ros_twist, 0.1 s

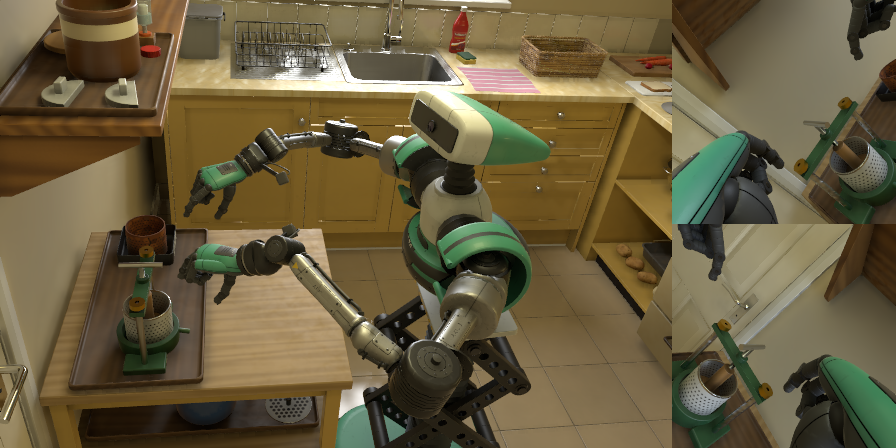R 588 -118 270, 42 7 -90, 77 49 40, 47, tips 15 4 124, 15 89 125, 6 43 74, -10 40 66, -21 39 60. L 580 143 270, 41 -8 -91, -81 42 -40, 47, tips 15 -4 124, 15 -89 126, 6 -43 74, -10 -41 65, -21 -39 59. Base. Camera 492 1120 1078, -14 -82 -56, -99 12 8

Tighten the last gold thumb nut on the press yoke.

right_twist: {linear: {x: 0.000, y: 0.000, z: 0.000}, angular: {x: 0.00, y: 0.00, z: 0.00}}
right_gripper: {position: 0.047}
right_thumb: {thumb_x: 0.000, thumb_y: 0.000, thumb_z: 0.000}
right_index: {index_x: 0.000, index_y: 0.000, index_z: 0.000}
right_middle: {middle_x: 0.000, middle_y: 0.000, middle_z: 0.000}
right_ring: {ring_x: 0.000, ring_y: 0.000, ring_z: 0.000}
right_little: {little_x: 0.000, little_y: 0.000, little_z: 0.000}
left_twist: {linear: {x: 0.000, y: 0.000, z: 0.000}, angular: {x: 0.00, y: 0.00, z: 0.00}}
left_gripper: {position: 0.047}
left_thumb: {thumb_x: 0.000, thumb_y: 0.000, thumb_z: 0.000}
left_index: {index_x: 0.000, index_y: 0.000, index_z: 0.000}
left_middle: {middle_x: 0.000, middle_y: 0.000, middle_z: 0.000}
left_ring: {ring_x: 0.000, ring_y: 0.000, ring_z: 0.000}
left_little: {little_x: 0.000, little_y: 0.000, little_z: 0.000}
cmd_vel: {linear: {x: 0.000, y: 0.000}, angular: {z: 0.00}}
